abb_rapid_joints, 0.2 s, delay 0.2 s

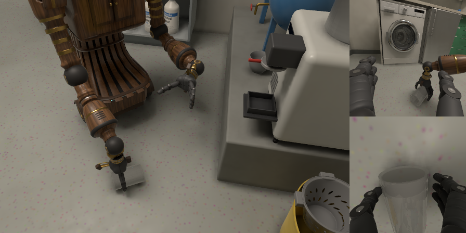R joints 16 -2 49 -2 -65 -165, 495 -219 49, 0 0 -100, -97 24 0, 107, tips 0 -64 145, 23 61 147, 0 61 147, -23 61 147. L joints -11 9 100 100 -59 -1, 491 87 398, 50 -87 0, -87 -50 0, 126, tips 0 76 145, 23 -74 147, 0 -74 147, -23 -74 146. Torso joints 277. Camera 1199 -434 1166, -57 42 -71, 57 82 2
T_ROB_R: MoveAbsJ [15.8,-1.7,49.4,-1.8,-65.3,-164.9], vmax, fine, tool0;
T_ROB_R: g_MoveTo 107.0;
T_ROB_R: Set_thumb [0.0,-63.7,145.4];
T_ROB_R: Set_index [23.0,61.0,146.9];
T_ROB_R: Set_middle [0.0,61.0,146.9];
T_ROB_R: Set_ring [-23.0,61.0,146.9];
T_ROB_L: MoveAbsJ [-10.9,9.2,99.8,99.6,-58.6,-1.3], vmax, fine, tool0;
T_ROB_L: g_MoveTo 126.1;
T_ROB_L: Set_thumb [0.0,75.9,145.0];
T_ROB_L: Set_index [23.0,-73.6,146.5];
T_ROB_L: Set_middle [0.0,-73.6,146.5];
T_ROB_L: Set_ring [-23.0,-74.1,146.4];
Set_torso [277.4];

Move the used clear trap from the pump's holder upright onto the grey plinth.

T_ROB_R: g_MoveTo 79.3;
T_ROB_R: Set_thumb [0.0,-53.3,145.2];
T_ROB_R: Set_index [23.0,41.0,146.3];
T_ROB_R: Set_middle [0.0,41.0,146.3];
T_ROB_R: Set_ring [-23.0,41.0,146.3];
T_ROB_L: Set_thumb [0.0,76.7,144.9];
T_ROB_L: Set_index [23.0,-73.8,146.4];
T_ROB_L: Set_middle [0.0,-73.8,146.1];
T_ROB_L: Set_ring [-23.0,-74.3,146.4];
